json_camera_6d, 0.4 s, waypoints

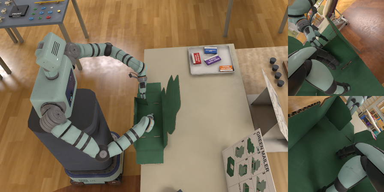R 39 178 1739, 11 57 81, 20 -81 55, 81, tips 13 -7 103, 18 89 104, 3 90 105. L -1 9 1843, 15 67 73, -7 -73 68, 43, tips 12 -11 105, 18 -67 105, 4 -67 106. Base. Camera 1519, -11 -59 -80
{"right": {"position": [0.039, 0.178, 1.739], "rotation": [-0.974, -0.096, 0.205, 0.195, -0.815, 0.546], "gripper": 0.081, "thumb": [0.013, -0.007, 0.103], "index": [0.018, 0.089, 0.104], "middle": [0.003, 0.090, 0.105]}, "left": {"position": [-0.001, 0.009, 1.843], "rotation": [-0.986, 0.157, 0.061, -0.073, -0.726, 0.684], "gripper": 0.043, "thumb": [0.012, -0.011, 0.105], "index": [0.018, -0.067, 0.105], "middle": [0.004, -0.067, 0.106]}, "base": [0.000, 0.000, 0.000]}

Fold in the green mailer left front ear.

{"right": {"position": [0.040, 0.185, 1.749], "rotation": [-0.975, -0.101, 0.196, 0.197, -0.793, 0.576], "gripper": 0.081, "thumb": [0.012, -0.005, 0.103], "index": [0.018, 0.089, 0.104], "middle": [0.003, 0.093, 0.106]}, "left": {"position": [-0.012, 0.040, 1.837], "rotation": [-0.993, 0.092, 0.068, -0.023, -0.740, 0.673], "gripper": 0.043, "thumb": [0.013, -0.010, 0.105], "index": [0.017, -0.067, 0.106], "middle": [0.003, -0.067, 0.105]}, "base": [0.000, 0.000, 0.000]}
